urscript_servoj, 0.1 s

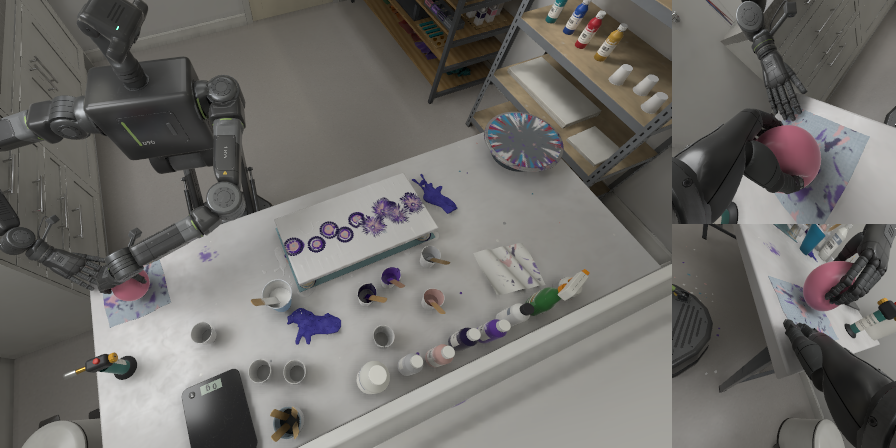R joints 0 85 -29 107 115 -34 -67, 338 -366 -14, 3 2 -100, 51 86 4, 29, tips 56 104 74, 26 143 97, 4 153 102, -17 145 98, -40 123 85. L joints 78 -3 -84 65 97 -60 -43, 439 -185 79, 0 0 -100, 23 97 0, 73, tips 16 -1 124, 21 -88 126, 4 -90 125, -12 -86 122, -28 -85 109. Torso joints 257. Base. Camera 890 395 1097, -46 9 -89, 19 98 0
servoj([-0.0051, 1.4806, -0.5067, 1.8649, 2.0086, -0.5924, -1.1727]) # right
rq_move(178) # right
set_thumb([0.056, 0.104, 0.074]) # right
set_index([0.026, 0.143, 0.097]) # right
set_middle([0.004, 0.153, 0.102]) # right
set_ring([-0.017, 0.145, 0.098]) # right
set_little([-0.040, 0.123, 0.085]) # right
servoj([1.3605, -0.0521, -1.4719, 1.1362, 1.6913, -1.0448, -0.7487]) # left
rq_move(62) # left
set_thumb([0.016, -0.001, 0.124]) # left
set_index([0.021, -0.088, 0.126]) # left
set_middle([0.004, -0.090, 0.125]) # left
set_ring([-0.012, -0.086, 0.122]) # left
set_little([-0.028, -0.085, 0.109]) # left
set_torso([0.257])
set_base([0.000, 0.000, 0.0000])

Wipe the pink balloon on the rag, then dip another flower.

servoj([0.0126, 1.4779, -0.5188, 1.8711, 1.9416, -0.6144, -1.1067]) # right
rq_move(217) # right
set_middle([0.004, 0.140, 0.114]) # right
servoj([1.3551, -0.1481, -1.5094, 1.0764, 1.6752, -1.0013, -0.7120]) # left
rq_move(101) # left
set_thumb([0.016, -0.007, 0.125]) # left
set_index([0.021, -0.085, 0.126]) # left
set_middle([0.004, -0.088, 0.125]) # left
set_ring([-0.013, -0.084, 0.122]) # left
set_torso([0.255])
set_base([0.000, 0.000, -0.0001])
